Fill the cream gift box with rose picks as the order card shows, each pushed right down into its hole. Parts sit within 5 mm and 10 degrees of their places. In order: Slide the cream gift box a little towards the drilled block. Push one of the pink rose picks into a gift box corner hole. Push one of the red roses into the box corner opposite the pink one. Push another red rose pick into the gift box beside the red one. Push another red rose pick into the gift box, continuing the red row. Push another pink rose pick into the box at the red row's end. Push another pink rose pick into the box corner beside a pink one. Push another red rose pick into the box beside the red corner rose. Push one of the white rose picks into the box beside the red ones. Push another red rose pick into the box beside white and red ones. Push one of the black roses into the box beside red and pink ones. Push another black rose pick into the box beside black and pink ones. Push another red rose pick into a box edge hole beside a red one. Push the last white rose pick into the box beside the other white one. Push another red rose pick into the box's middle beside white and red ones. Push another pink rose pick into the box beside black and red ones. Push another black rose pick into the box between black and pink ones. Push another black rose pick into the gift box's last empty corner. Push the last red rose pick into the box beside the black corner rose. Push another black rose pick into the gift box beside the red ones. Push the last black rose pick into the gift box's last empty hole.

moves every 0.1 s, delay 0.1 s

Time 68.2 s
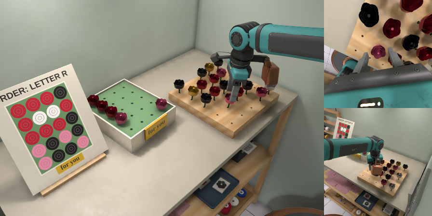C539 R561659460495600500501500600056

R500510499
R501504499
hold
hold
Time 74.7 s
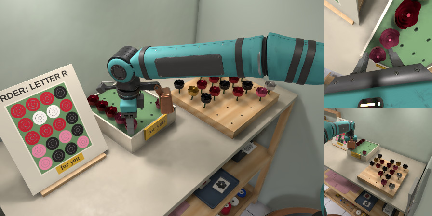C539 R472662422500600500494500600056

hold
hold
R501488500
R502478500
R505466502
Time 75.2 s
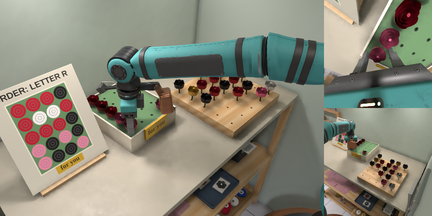C539 R472660422500600500494500600056

R513461505
R528465514
R544474522
R556485529
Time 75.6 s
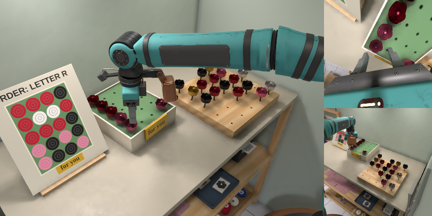C539 R476650424500600500494500600056

R562492532500501499500
R564497532
R564499532500502499500
R565500532500502499500
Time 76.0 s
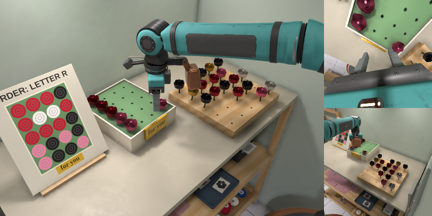C539 R498646435501600500495500600056

R565499533500503498500
R565499533
R564499533501502498500
R564500532501502498500
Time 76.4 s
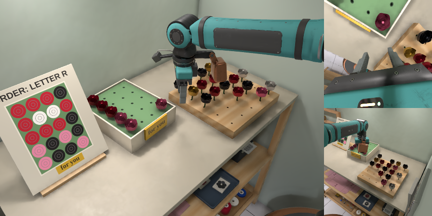C539 R520646446502600499497501600056

R564500532501502498500
R565500533501502498500
R565500533501502498500
R565499533501502498500
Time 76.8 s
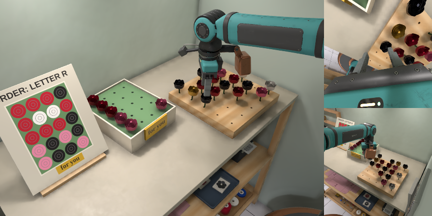C539 R542647456503600500499500600056

R563500532500502498500
R560505531
R555512528
R540518521
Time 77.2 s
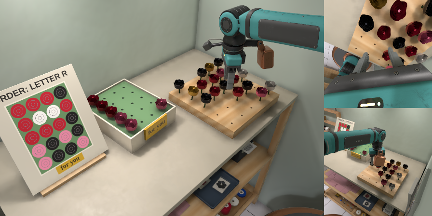C539 R560647466504600499501501600056

R525521512501500499500
R511516505
hold
hold
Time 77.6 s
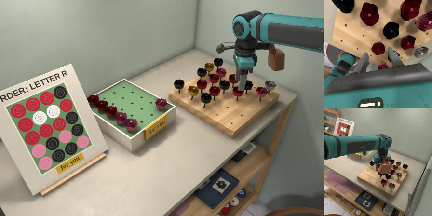C539 R571654471505600499501500600056

hold
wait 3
R499499499
hold
hold
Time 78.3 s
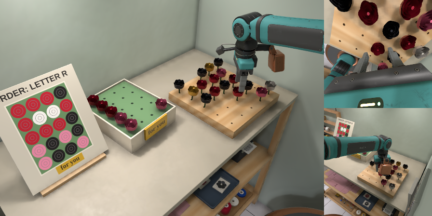C539 R571654471505600500501500600056

hold
R500504499
R500510499
R500517499
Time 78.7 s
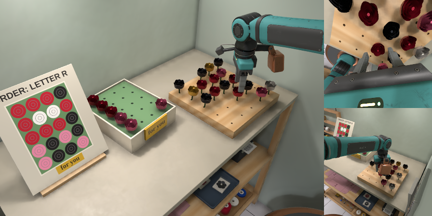C539 R571655471505600500501500600056

R500520499
R500517499
R500511499
hold
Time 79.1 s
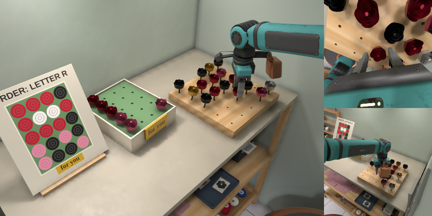C539 R571662471505600500501500600056

hold
R501499499
R501499499500500500482
hold
hold
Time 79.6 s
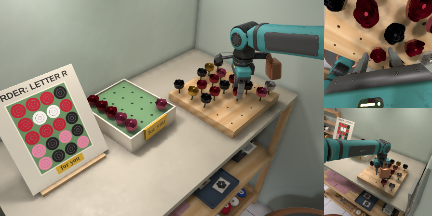C539 R571662471505600500501500600048

hold
hold
R500499499500500500496
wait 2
R500490499
R500480499
R500462499
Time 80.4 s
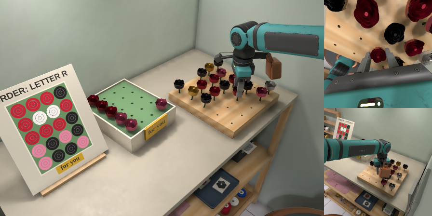C539 R571661471505600500501500600041

R499449499
R492440499
R482440498
R466450497
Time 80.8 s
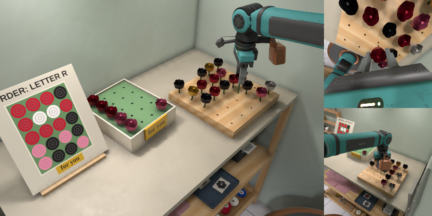C539 R568642471505600500502500600041

R452462496
R441477495500499501500
R436489495
R434496494500498502500
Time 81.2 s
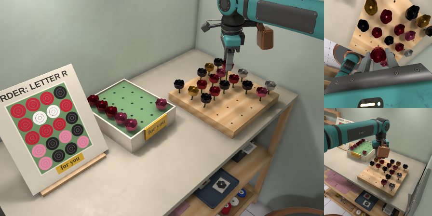C539 R553632470505600500501500600041

R433499494
R432499494500498502500
R432500494
R433499495500498502500
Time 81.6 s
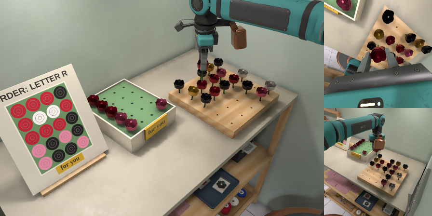C539 R531631469504600500499500600041

R433499495
R433499495500498502500
R433499494
R434499494499498502500
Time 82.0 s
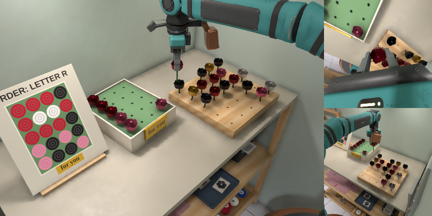C539 R505631468503600501497500600041

R434499494
R434499495500498502500
R434499495
R434498495500499502500
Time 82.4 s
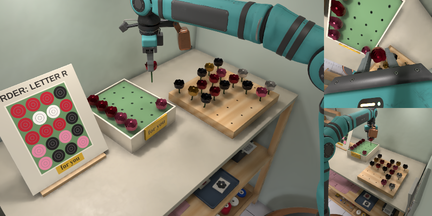C539 R482631466502600500495500600041

R435498495500499502500
R434499495
R435500495
R439506495500499501500
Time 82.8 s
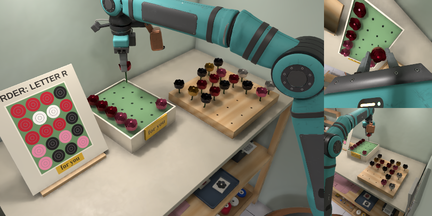C539 R459631465501600500494500600041

R446512496
R462518497
R479519499
R492514499
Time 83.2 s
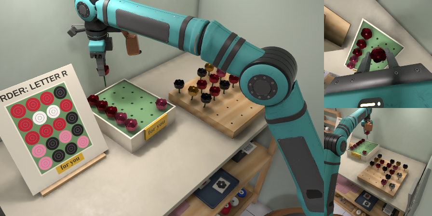C539 R443637465501600500494500600041

hold
hold
hold
hold
hold
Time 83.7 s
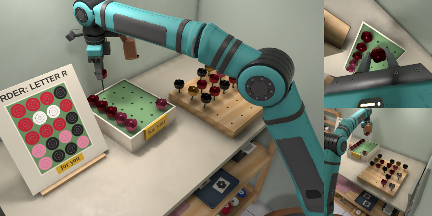C539 R443639464500600500494500600041

hold
R502498500
R503498501
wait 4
R501505499
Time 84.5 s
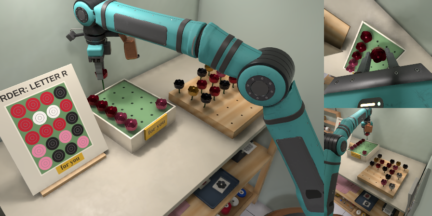C539 R443639465500600500494500600041

R501513498
R501521498
R501526499
R501529500
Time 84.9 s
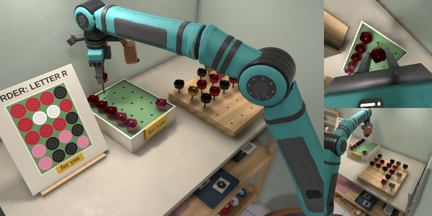C539 R443645464500600500494500600041

R502532500
R502532500
R502531500
R502525500
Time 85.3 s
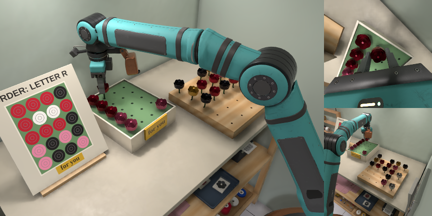C539 R443656464500600500494500600041

R502518500
R502510501
hold
hold
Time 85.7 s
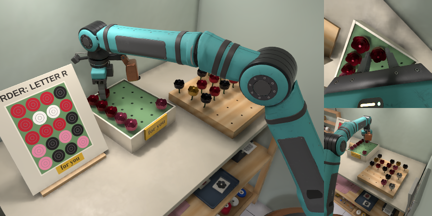C539 R443660464500600500494500600041

hold
R502501500
hold
R502501500500500500515
hold
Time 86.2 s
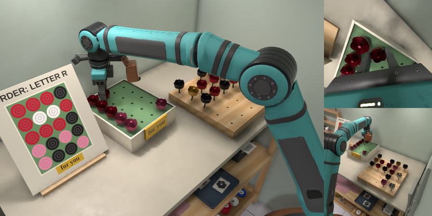C539 R443661464500600500494500600041

hold
hold
hold
hold
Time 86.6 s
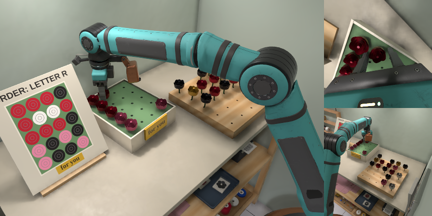C539 R443662465500600500494500600056

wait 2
R501489500
R502479500
R505467500
R512461501
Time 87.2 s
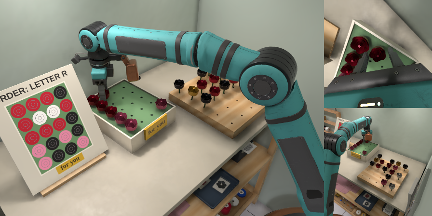C539 R443658464500600500494500600056

R528464503
R545472506
R559483507
R566491508
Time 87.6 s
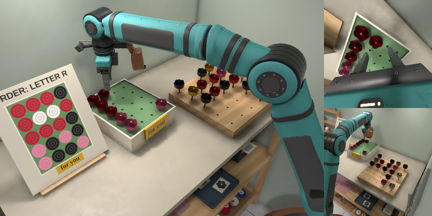C539 R453647466500600500494500600056

R568497508500501499500
R569498509
R569499508
R569498508500501499500
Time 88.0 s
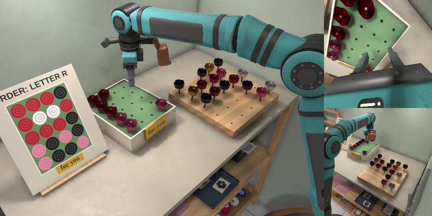C539 R476646468500600500494500600056

R569499508
R569499509500502498500
R569499509
R569498508
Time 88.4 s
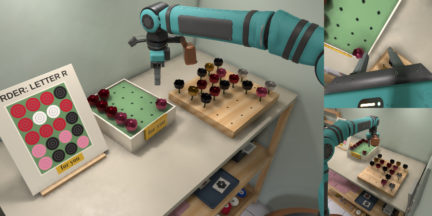C539 R496646470501600500495500600056

R569498508500501499500
R569499508500502499500
R568499508
R568499508501502498500
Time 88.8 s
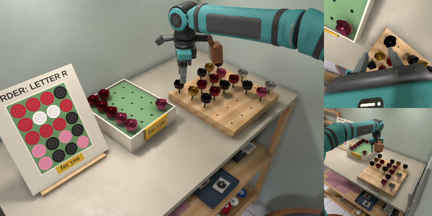C539 R522646473502600500497500600056

R568499508
R569499508
R569499508500501499500
R568498508500501498500
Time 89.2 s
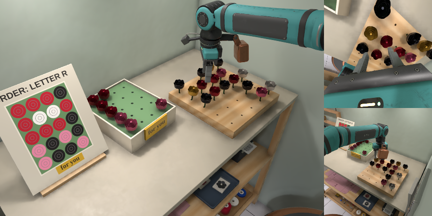C539 R542647475503600500499500600056

R568499508500502498500
R568499508
R568499508
R568499508500501499500
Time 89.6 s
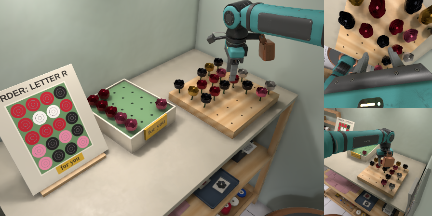C539 R569647478504600500501500600056

R568499508
R568500508
R564505507
R557511506
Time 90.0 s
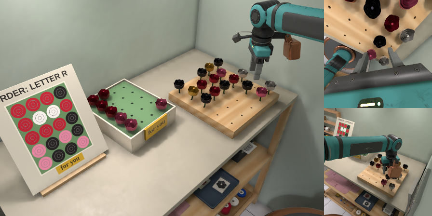C539 R589647480504600499501501600056

R541518504
R524520503
R510515501501500499500
hold
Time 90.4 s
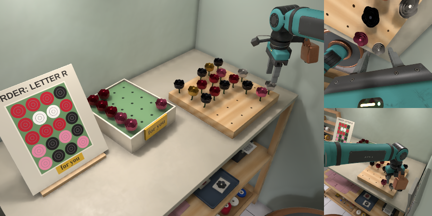C539 R605653482504600499501501600056

hold
hold
hold
hold
R500499499
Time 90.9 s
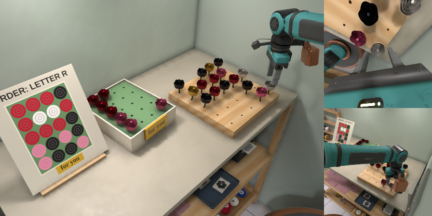C539 R605654482505600500501500600056

R499499498
hold
hold
R500499499
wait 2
R501504499
